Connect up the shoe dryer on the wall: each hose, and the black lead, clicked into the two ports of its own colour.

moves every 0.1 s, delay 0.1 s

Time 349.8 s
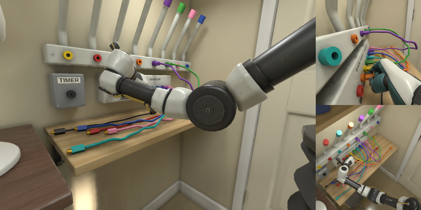C512 R472514418462563568583491555000t504552617i514574627m507546563r490543556l478542551e530510327

R503499502500499500500t513509496i508456484
R505500502500500500500t513509497i507459486
R504500502t512510496i506464488
R503499501t512513496i505470490
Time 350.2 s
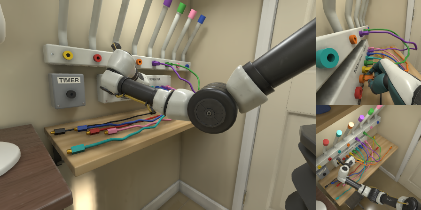C512 R474514419462563568583490555000t504543621i516565627m507545563r490543556l478542551e532512327

Rt512515495i503474491
Rt511515495
Ri498476491
R499498500500500500500i504478492
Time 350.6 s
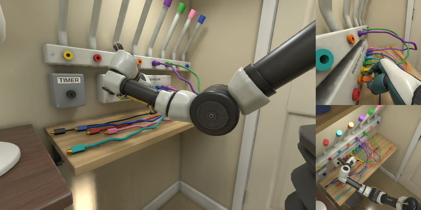C512 R475514419462563568583491555000t504541621i515564626m507545563r490543556l478542551e533512327

hold
Ri504478493
Rt512512497i502482495
Rt512508498i501485496
Rt512506499i501488497
Rt511504500i501489497
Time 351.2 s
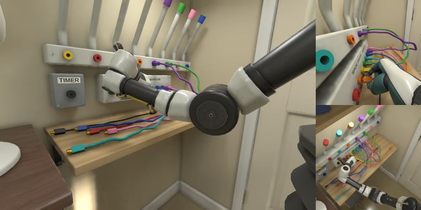C512 R475514419462563568583491555000t506539622i516563627m507545563r490543556l478542551e533512328

Rt510504500i501490497m500499501r500500501l500499501
Rt508503500m500499502
Rt507503500i501491498m500499503r500499502l501499502
Rm500500503r500499502l501499502
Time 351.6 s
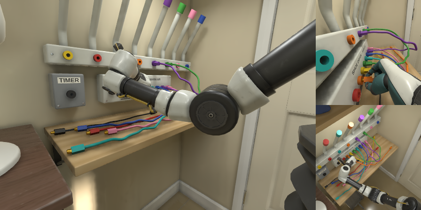C512 R475514419462563568583491555002t509536623i516563626m507544565r490543557l478541552e533512328

Rt506503499i501492498m500500503r500499503l501499502
Rt505503499l500500502
Rm500500502r500499502l500500502
R498498499t504506499i501491498
R497496499499500497500t503510497i501489497m499500500r500500499l501500500
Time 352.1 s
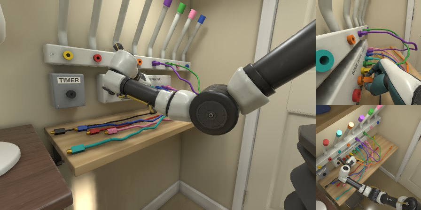C512 R475514419462563568583491555003t510535624i516562626m507544568r490541561l478540555e533512328

R496495498497501493500m500500497r500501498l500501498
R495494498496501491500m500500497r500501497
R495493498495501491500t504509498i502488497m500500497l500501498
Rm500500497r500501498l500501498
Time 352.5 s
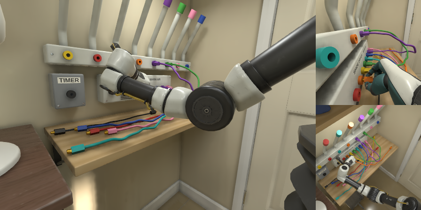C512 R474514419469569566583486554002t509537623i515563627m507544566r490542558l478541553e529508328

hold
R498497498500500499500
hold
hold
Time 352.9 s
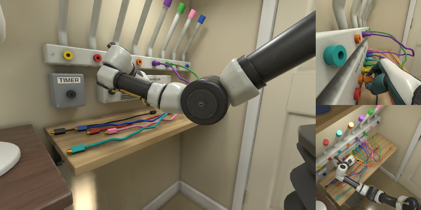C512 R474513419472571564583484554001t510538623i515564627m507544563r490543557l478542552e528507328

hold
R496497499501500501500t503520492i503479493m500500501
R493497499501502501500t506532483i506466485m500500502r500500501l501499501
R491497499501503501500t508539476i508458478m500500501r499500500l501499500
R490498499500503501500m500501500
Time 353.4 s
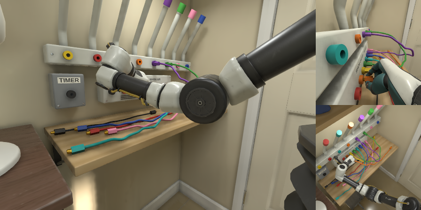C512 R473513419473571565584483552000t507542622i515565627m507544564r490543557l478541552e526505329

R489499499500502501500m500501499r500500499l500501499
R489499499500502501500t511532480i509454476
R491499499501501501500t511529482i509452475m500500499r500501499
hold
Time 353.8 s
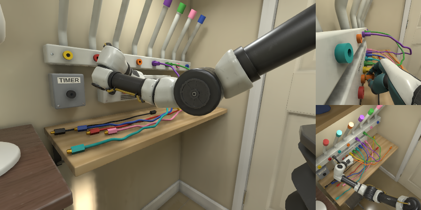C512 R472513419476571567586484548000t505549618i514570627m507545563r490543557l478542551e523501329

Rt511525485i509449475
hold
hold
R498498500499495501500t510518491i507454481
R502498500498491501500t509512495i506460486
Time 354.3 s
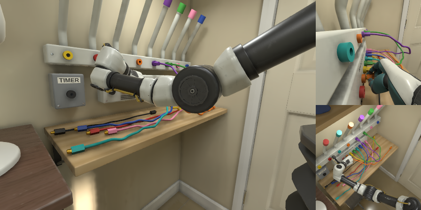C512 R471513419476570567586484548000t505550618i515571627m507545563r490543556l478542551e523502329

R505498500498489501500t508509497i505465489
R505498500499490500500t507508497i504470491
R503499500499493500500t507509497i504475493
R500499499t507509497i504478494
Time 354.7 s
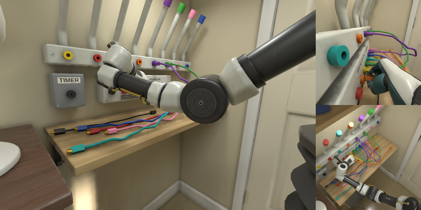C512 R473513420469572562580485558000t505543621i515566627m507545563r490543556l478542551e528507329

Rt507509497i503480494
Rt507508498i503481495
hold
R499498499500498500500t507504500i502484496
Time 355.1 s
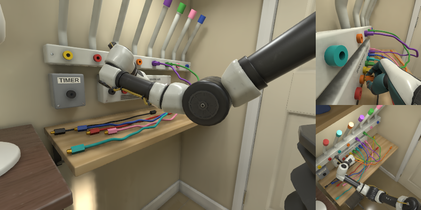C512 R473513419468572562580485558000t506542621i516566627m507545563r490543556l478542551e529508329

R500498499500497500500t507502500i501486496
R502498499500496500500t507500501i501487497m500500501r500499501l500499501
R502498500500496501500t507500501i501489498m500499502r500499502l501499502
R502498500500497501500t506501501i501490498m500499504r500499503
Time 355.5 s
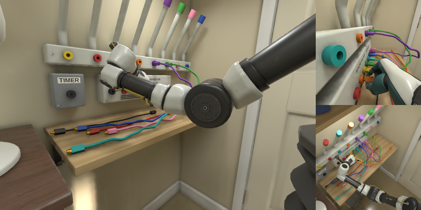C512 R474513420465572560577486562002t510537624i515563627m507544564r490542558l478541552e531509329

R501498499t505501500i501491498m500499504r500499503l501499503
R500498499500499500500i501492498m500500504r500499503
Rt504502500i501493498m500500503l500499503
Rm499500503r500499502
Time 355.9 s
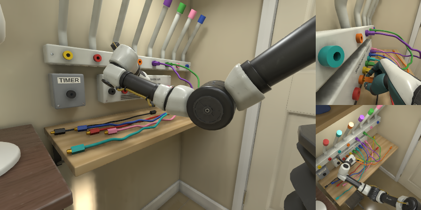C512 R474513420465572559577486563003t512535624i515563627m507544569r490541561l478540556e532510329

Rt503502500
Rm500500502r500500502l501500501
Rt502505499i501492498
Rt501517494i502485495
Rt503529487i504476491m500500498r500500498l500500498
Rt504534483i506469487m500500497r500500497
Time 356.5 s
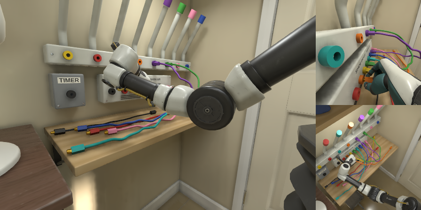C512 R474513420465572559577486563001t510537623i515562627m507544570r490541562l479540556e532510329

R501497497t503526488i504476491m500500497l500500498
R505498493t502516494i503483495m500500497r500500497l501501498
R510498487500499500500t503514495i503483495m500500497l501501498
R515498479499494500500t504518493i504480494m500500497r500501497l500501498
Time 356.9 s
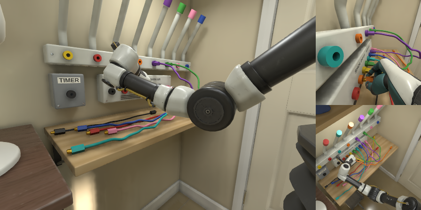C512 R476513417464572559576486563000t508538623i516563627m507544566r490541559l479541553e533512328

R517498473499488499500t504514495i503483495m500500497l500500498
R516499469498483499500r500501498l500501498
R513500470498480499500i501484495m500501498
R510500472497479499500r499501499l500501499
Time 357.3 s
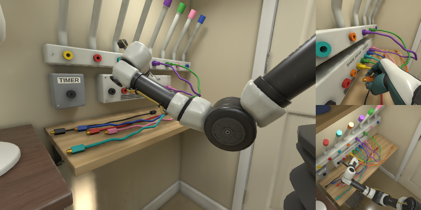C512 R481514406453574548560487579000t508538623i517563627m507544563r490542557l479542551e543521324

R508501474497478499500
R506501475497478499500
R505502476498478499500
R505502477498478499500
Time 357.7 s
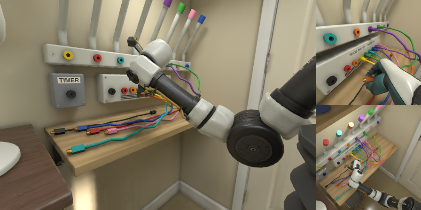C512 R482515397444576533539490591001t508538623i517563627m507545563r490543556l478542551e555527322

R505503479497478500500
R505504480497478500500
R505505480497479499500t504517494i501483495
R506505480497478499500t505517494
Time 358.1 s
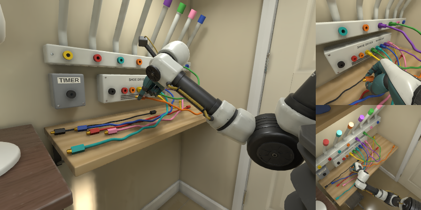C512 R484517388437577511509493599001t508538623i516563627m507545563r490543556l478542551e568529325

R505505481497478499500
R505506482498478499500t505520491i503480493
R505507481498478499500t505524489i503477492
R505507481498479500500t505527487i503474490
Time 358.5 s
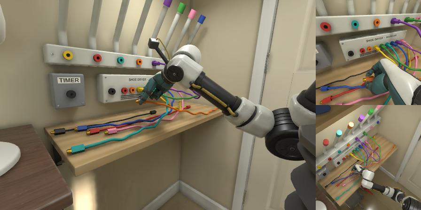C512 R485520382438578493484496599000t508540622i517563627m507545563r490543556l478542551e583526333

R505507481497478500500t506529486i503472489
R505508481497478499500t509531484i506469487
R505508480497478499500
R505509479498479499500
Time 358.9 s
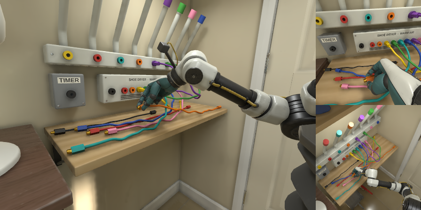C512 R487524373444578471455500589000t504542621i516563627m507545563r490543556l478542551e598517343

R504509479498479499500t511527487
R504510478498479499500
R504510478498480500500
R504509479498483500500
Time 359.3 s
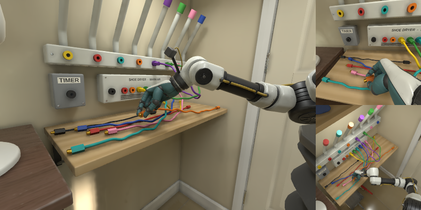C512 R489528365454577456433502574000t504541621i515563627m507545563r490543556l478542551e605509349

R504508480498486500500t511528486
R503506483499489499500
R503506486499492499500
R501508492
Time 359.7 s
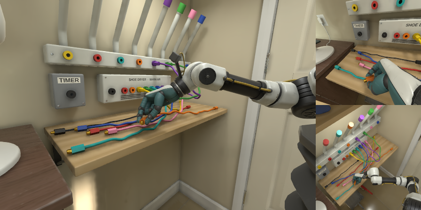C512 R491531359461577449424504565000t504541621i515563627m507545563r490543556l478542551e606508349

R501513496
R500516499
R500515499t511521491i504477492r500501499
R500509499t510512496i502483495m500501499
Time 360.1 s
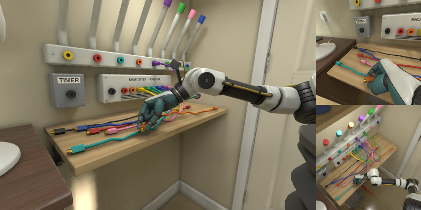C512 R491537359461577449424504565000t504541621i516563627m507545563r490543556l478542551e606512346

Rt510513496i501484495
R500500499
Rt507514495
hold
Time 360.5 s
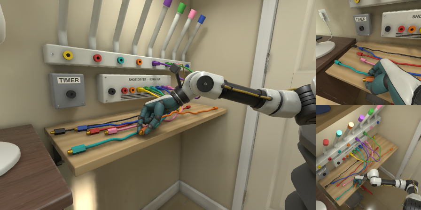C512 R491538358461577449424504565001t510538623i515564627m507546562r490543556l478542551e605513345

hold
hold
hold
R502497493500501500500t503515495i503483495m500499501
